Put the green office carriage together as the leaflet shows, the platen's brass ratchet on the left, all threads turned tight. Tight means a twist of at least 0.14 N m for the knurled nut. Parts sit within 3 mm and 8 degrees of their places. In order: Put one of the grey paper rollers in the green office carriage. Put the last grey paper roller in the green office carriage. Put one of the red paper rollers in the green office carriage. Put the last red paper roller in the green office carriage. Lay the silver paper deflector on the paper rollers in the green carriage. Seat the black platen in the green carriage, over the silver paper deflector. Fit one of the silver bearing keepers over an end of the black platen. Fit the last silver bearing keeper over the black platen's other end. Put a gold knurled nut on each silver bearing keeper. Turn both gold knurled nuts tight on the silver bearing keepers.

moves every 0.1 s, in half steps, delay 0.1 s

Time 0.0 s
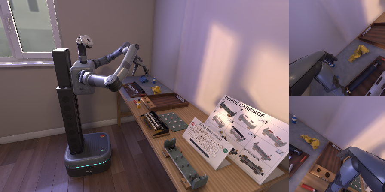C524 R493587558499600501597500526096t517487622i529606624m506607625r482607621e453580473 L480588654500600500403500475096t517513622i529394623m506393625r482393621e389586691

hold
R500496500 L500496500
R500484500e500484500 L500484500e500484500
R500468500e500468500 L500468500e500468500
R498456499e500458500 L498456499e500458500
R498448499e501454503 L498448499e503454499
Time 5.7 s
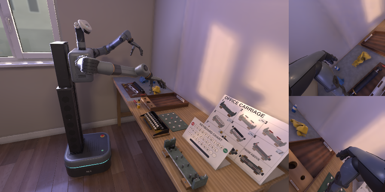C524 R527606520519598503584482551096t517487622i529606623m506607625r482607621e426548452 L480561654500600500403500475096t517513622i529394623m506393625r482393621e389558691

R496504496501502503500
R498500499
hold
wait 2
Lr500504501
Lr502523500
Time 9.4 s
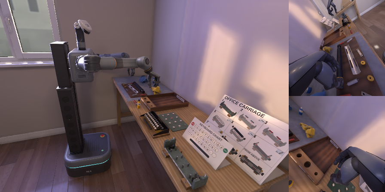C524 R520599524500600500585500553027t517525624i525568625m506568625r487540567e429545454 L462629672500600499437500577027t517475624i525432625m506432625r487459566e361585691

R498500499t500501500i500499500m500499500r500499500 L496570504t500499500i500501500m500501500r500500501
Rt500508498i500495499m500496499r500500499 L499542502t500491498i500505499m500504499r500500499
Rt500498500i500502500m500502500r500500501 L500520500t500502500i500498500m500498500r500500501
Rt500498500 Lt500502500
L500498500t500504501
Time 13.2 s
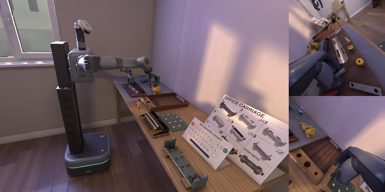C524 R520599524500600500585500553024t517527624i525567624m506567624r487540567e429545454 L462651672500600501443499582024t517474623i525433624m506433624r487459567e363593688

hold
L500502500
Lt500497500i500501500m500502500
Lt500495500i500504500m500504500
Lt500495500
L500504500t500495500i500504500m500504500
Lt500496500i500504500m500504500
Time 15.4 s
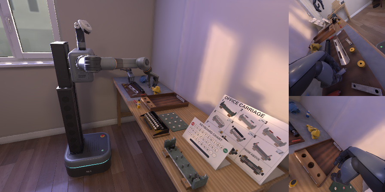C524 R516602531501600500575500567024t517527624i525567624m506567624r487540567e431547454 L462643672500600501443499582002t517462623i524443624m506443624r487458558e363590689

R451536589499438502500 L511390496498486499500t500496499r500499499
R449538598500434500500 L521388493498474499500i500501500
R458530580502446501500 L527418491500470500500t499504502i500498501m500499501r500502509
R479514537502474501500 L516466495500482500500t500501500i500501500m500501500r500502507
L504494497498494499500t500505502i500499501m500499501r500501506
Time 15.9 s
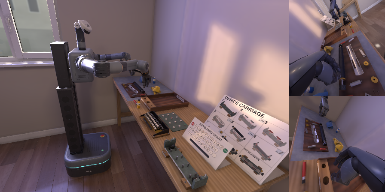C524 R505610552501600500535500594024t517527624i525567624m506567624r487540567e441555460 L466620671500600501429499570001t517461623i524443624m506444624r487460564e363582692

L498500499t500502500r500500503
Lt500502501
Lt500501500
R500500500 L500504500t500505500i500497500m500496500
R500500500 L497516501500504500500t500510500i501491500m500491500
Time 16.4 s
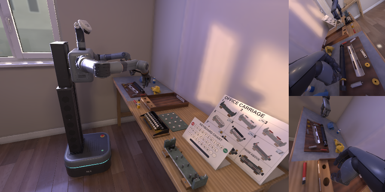C524 R505609552500600500535500594024t517527624i525567624m506567624r487540567e440555460 L466620670500600501428500570004t517463623i524442625m506443625r487460567e363582692

L494534504500510500500t500510500i501491500m500490500
L491556504500514500500m500493500
L488572505499518502500
L487576507499520502500
L490570506500520500500
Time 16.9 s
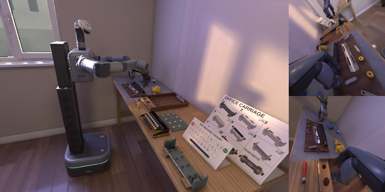C524 R505609552500600500535500594024t517527624i525567624m506567624r487540567e440555460 L464634672500600500437500578023t517473623i525433625m506433625r487460567e363587691

L492554503500514500500
L495532502500508500500
L497514501
hold
hold
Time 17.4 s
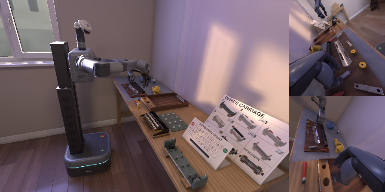C524 R505609552500600500535500594024t517527624i525567624m506567624r487540567e440555460 L462644672500600500445500583023t517473623i525433625m506433625r487460567e364592689

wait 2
L500502500
L500506500
L498510499
L497510501
L499510502
L500510500
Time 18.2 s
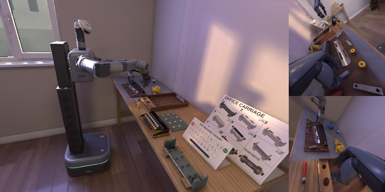C524 R505609552500600500535500594024t517527624i525567624m506567624r487540567e440555460 L462646673500600500445500583023t517473623i525433625m506433625r487460567e364593688

L501512498
L500512500
L500510500
L498510499
L498512499
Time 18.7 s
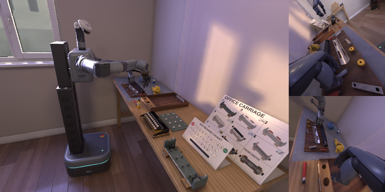C524 R505609552500600500535500594024t517527624i525567624m506567624r487540567e440555460 L462649672500600500445500583023t517473623i525433625m506433625r487460567e364594688

L500512500
L500510500
L500510500
L500512500
L500500500i500499500
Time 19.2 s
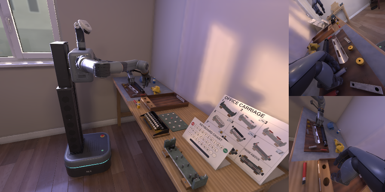C524 R504609551500600500535500594024t517527624i525567624m506567624r487540567e440555460 L462651672500600500445500583023t517473623i525434625m506433625r487460567e365595687

hold
hold
hold
hold
L500500500
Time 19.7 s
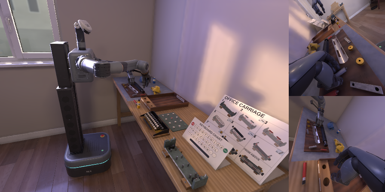C524 R504609552500600500535500594024t517527624i525567624m506567624r487540567e440555460 L462651672500600500445500583024t517474623i525433625m506433625r487460567e364595687

Li500499500
L499502502
Lt500495500i500505500m500505500
L500502500t500496500
Lt500496500m500505500
L500504500502502501500t500496500i499506500m500505500
Li499506500m500505500
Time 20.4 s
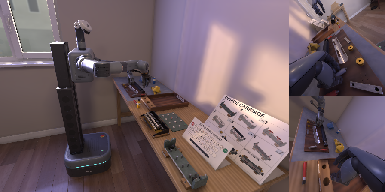C524 R504609552500600500535500594024t517527624i525567624m506567624r487540567e440555460 L462651672500600500445500583016t517469623i525437625m506438625r487460567e365595687

Lt500496500i499506500m500505500
Lt500501500i500503499m500501500
Lt500496499i500503499m500501499r500500499
Lt500493498i500504498m500502498r500500497
hold
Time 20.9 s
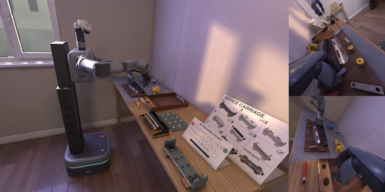C524 R504609551500600500535500594024t517527624i525567624m506567624r487540567e440555460 L462651672500600500445500584011t517468624i525440625m506441625r487460566e365595687

Lm500503499r500500497
Li500504499r500500497
Lr500500497
Lr500500497
hold
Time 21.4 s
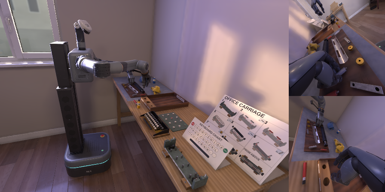C524 R504609551500600500535500594024t517527624i525567624m506567624r487540567e440555460 L462651672500600500445499584009t517467623i525441625m506442624r487460561e365595687

R496502507500496500500 L499494502r500499498
R489508521500486500500 L499476502
R478516540500472500500 L500444500
R468524560500458500500 L500414500500498500500t501493498r500499499
R460530576500448500500 L507394499500490500500
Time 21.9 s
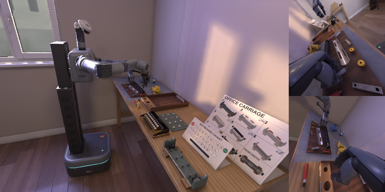C524 R501612558500600500520500598024t517527624i525567624m506567624r487540567e445559464 L462643672500600501445499584009t517467623i525441625m506441624r487459559e364590689

R453534586499442502500 L516384495498478499500
R450536591499438502500 L528390489498462499500
R449536593500436500500e551536581 L539412484500446500500
R450538591500438500500 L547428481500436500500
R451542589500438500500 L550436480498432499500
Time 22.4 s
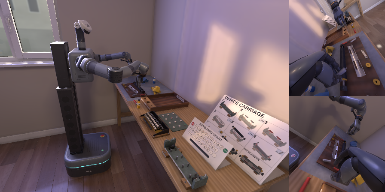C524 R488621582500600500463500593024t517527624i525567624m506567624r487540567e460570485 L469615670500600501420499560009t517467623i525441625m506441625r487458558e365581692

R457556577500448500500 L547442481498434499500
R472572551500464500500 L543446481500440500500
R485572526500480500500 L536454482500450500500
R494556508 L527466487501464498500
R498534499 L513480491501478498500
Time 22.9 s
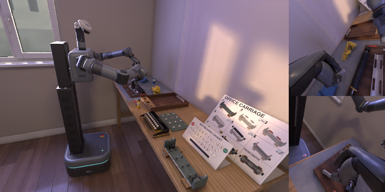C524 R480638597500600500433500574024t517527624i525567624m506567624r487540567e463580501 L481601665499600501400499510009t517467623i525441625m506441625r487458558e375578692

hold
R499500502 L500500500
hold
hold
hold
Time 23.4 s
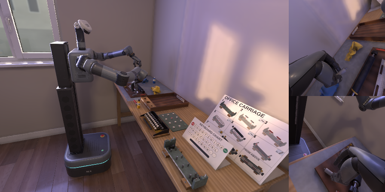C524 R480641597500600500433500574024t517527624i525567624m506567624r487540567e463581501 L482599664500600501400500504009t517467623i525441625m506441625r487458558e376578692

hold
R500502500e501494498
R502506501
R502510501
R502512501502500501500
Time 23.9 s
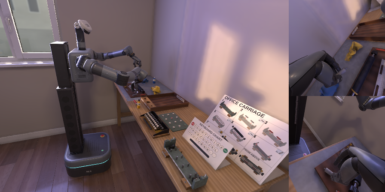C524 R480642597500600500433500574024t517527624i525567624m506567624r487540567e463581502 L482599664500600501400500504009t517467623i525441625m506441625r487458558e376578692

R502512501502502501500
R502510501
R501510503
R501510503
R500512500
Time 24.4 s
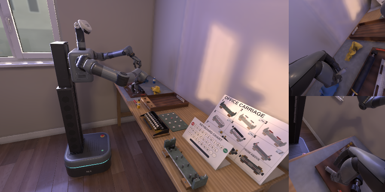C524 R480645598499600501434499575024t517527624i525567624m506567624r487540567e462582502 L482599664500600501400500504009t517467623i525441625m506441625r487458558e376578692

R501512498
R500510500
R500510500
R500510500
R500510500
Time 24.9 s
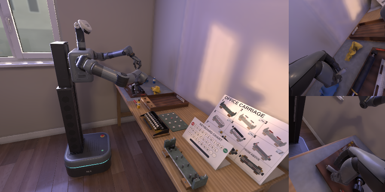C524 R480648598499600501434499575024t517527624i525567624m506567624r487540567e462584503 L482599664500600501400500504009t517467623i525441625m506441625r487458558e376578692

R498512499
R498512499
R500510500
R500500500
hold
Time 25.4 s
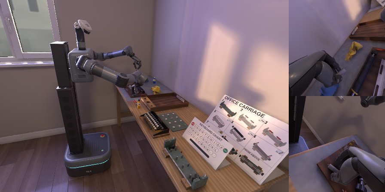C524 R480650598500600501434499575024t517527624i525567624m506567624r487540567e462585503 L482599664500600501400500504009t517467623i525441625m506441625r487458558e376578692

hold
Lt502493498
Rt499500500
hold
hold
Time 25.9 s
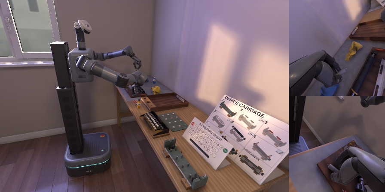C524 R480650598500600501434499575024t517527624i525567624m506567624r487540567e462585503 L482599664500600501400500504009t517467623i525441625m506442624r487458558e376578692

hold
R500502500t499501500
Rt500505500i500496500m500496500
R500504500502500501500
Rt500506500i500496500m500496500
R500504500t500506499i500495500m500496500
Rt500506499m500496500
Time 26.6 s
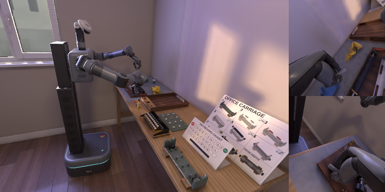C524 R481650598499600501434499575017t517529624i525563624m506563624r487540567e462585503 L482599664500600501400500504009t517467623i525441625m506442624r487458558e376578692

Rt500506499i500495500m500496500
Rt500505500i500496500m500495500
Rt500502500i500499500m500499500r500500499
Rt501506498i500498499m500499499r500500497
hold
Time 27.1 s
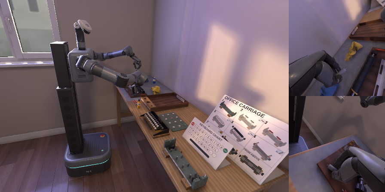C524 R480650598499600501434499575011t517532624i525559625m506559625r487540567e462585503 L482599664500600501400500504009t517467623i525441625m506442624r487458558e376578692

Rt501509498i500495499m500496499r500500497
Rr500500497
Rr500500497
Rr500500497
Rr500500497
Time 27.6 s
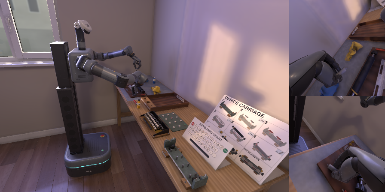C524 R481650598499600501434499575009t517533624i525558625m506559625r487540562e462585503 L482599664500600501400500504009t517467623i525441625m506442624r487458558e376578692

hold
R498502499
Rr500501499
R500500500
R500488500
R500470500r500501499
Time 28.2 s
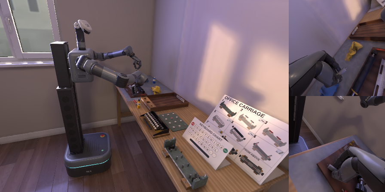C524 R480650598499600501434499575009t517533624i525558625m506559625r487541559e462585503 L482599664500600501400500504009t517467623i525441625m506442624r487458558e376578692

R500442500
R501412503500502500500 Lt500493498i500503499
R506392505500512500500e512450486
R514382512500524500500
R523394521500540500500
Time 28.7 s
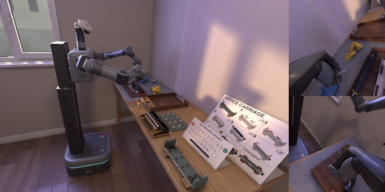C524 R482629598500600501439499579009t517533624i525559625m506559625r487542558e464574499 L482599664500600501400500504009t517467623i525441625m506441625r487458558e376578692

R533416528500556500500
R538432530500566500500
R538438532500568500500e504460500
R536440531500566500500e504458504
R532446529500560500500e505462512
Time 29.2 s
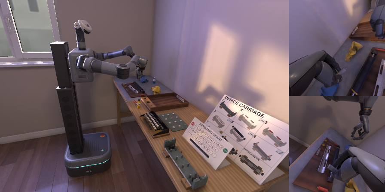C524 R491607606500600500490500600009t517533624i525559625m506559625r487542558e465563499 L482599664500600501400500504009t517467623i525441625m506441625r487458558e376577692

R527456522500550500500e506468514
R519470516500534500500
R512482508501520498500
R505494503
R500500500
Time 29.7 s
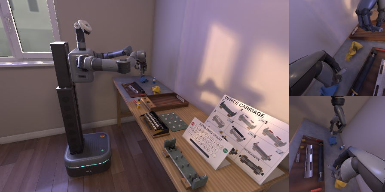C524 R496598611500600500524500597009t517533624i525559625m506559625r487542558e466558501 L482599664500600501400500504009t517467623i525441625m506441625r487458558e376578692

hold
hold
hold
B498500497
B492500488
B483500475
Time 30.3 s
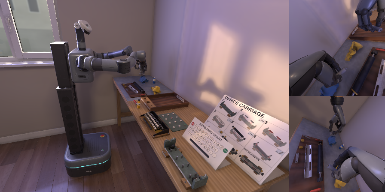C524 R496598611500600500524500597009t517533624i525559625m506559625r487542558e466558501 L482599664500600501400500504009t517467623i525441625m506441625r487458558e376578692

R496496496 L496496496 B475501462
R495494493 L495494493 B468501452
R496496494 B462502443
L499498497 B457503436
R498498499 B453503430
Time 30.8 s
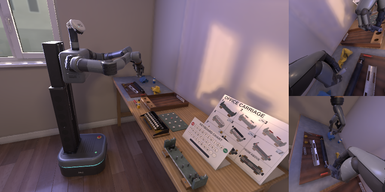C524 R486598583500600500541500591009t517533624i525559625m506559625r487542558e432558477 L481599638500600501402500521009t517467623i525441625m506441625r487458558e383578683

B450503428
B447504425
L497498501 B447504423
B449504426
B452504431
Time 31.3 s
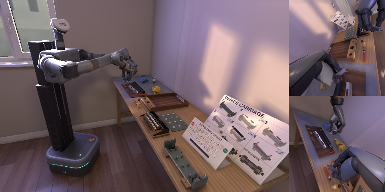C524 R457598542500600500565500576009t517533624i525559625m506559625r487542558e375558457 L469599596500600501412500548009t517467623i525441625m506441625r487458558e388578668

B455503436
B459503443
L501500503 B465502451
B472502460
R504502502 L504502502 B479501472
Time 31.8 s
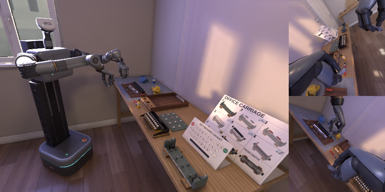C524 R427598517500600500581500559009t517533624i525559625m506559625r487542558e331558453 L451599567501600501426500567009t517467623i525441625m506441625r487458558e388578656

R505504503 B487501483
L504504504 B495501493
R505502503 B505501492
B516500482
R504502496 L504502496 B526500467
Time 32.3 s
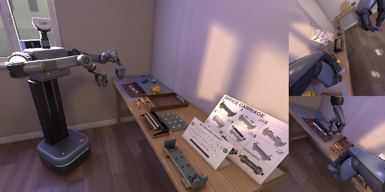C524 R422598514500600500583500555009t517533624i525559625m506559625r487542558e327558452 L448599563501600500429501570009t517467623i525441625m506441625r487458558e391578653

L505504489 B535499453
R501504489 B544498444
L501500494 B552497437
B558496432
B561496429
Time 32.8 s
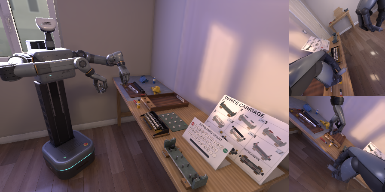C524 R429598477500600500592500539009t517533624i525559625m506559625r487542558e323558433 L464599521501600500443500582009t517467623i525441625m506441625r487458558e427578617

L499500497 B564495427
B564495427
B562495429
B559495434
B555496440
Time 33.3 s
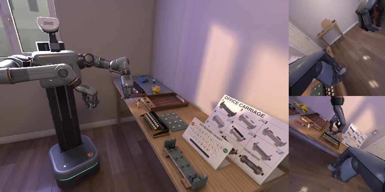C524 R428598427500600500599500515009t517533624i525559625m506559625r487542558e315558413 L472600461500600500465500594009t517467623i525441625m506441625r487458558e457578570

B548496449
B540497459
B531498469
L498496508 B522498481
R501496507 B511498491
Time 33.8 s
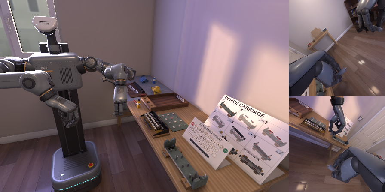C524 R418599388500600500600500495009t517533624i525559625m506559625r487542558e304559396 L468600412501600501484500599009t517467623i525441625m506441625r487458558e475578520

R503496508 L502496510 B506499502
B510499513
B521499526
B532500540
R507508490 L507508490 B542501555
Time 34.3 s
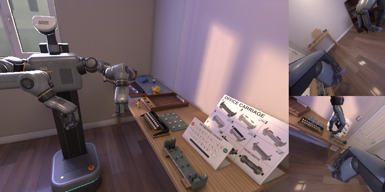C524 R426597385501600499600499498009t517533624i525559625m506559625r487542558e315558386 L474598411501600500481501598009t517467623i525441625m506441625r487458558e479578520

B549502567
L507502504 B554503573
R504496506 B560504580
L501500503 B563505583
B563506582
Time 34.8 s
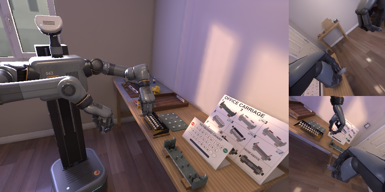C524 R471598383500600500597500523009t517533624i525559625m506559625r487542558e366558356 L511599420501600500457500590009t517467623i525441625m506441625r487458558e489578528

B562506579
B559505572
B554505565
R495498502 B548504557
B539503546
